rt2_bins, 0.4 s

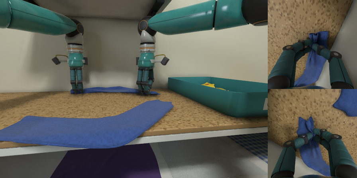R 639 -135 798, 4 -2 -100, -76 65 -4, 1, tips 0 -8 143, 12 9 145, -12 9 145. L 704 143 799, 4 1 -100, 99 14 4, 0, tips 0 8 143, 12 -9 145, -12 -9 145. Base. Camera 180 -14 896, 97 -14 -19, -15 -99 0

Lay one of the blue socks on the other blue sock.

0 127 128 129 128 126 128 255 128 129 128 128 126 128 128 126 128 127 128 130 127 124 128 255 128 127 128 128 129 128 128 130 128 128 128 128
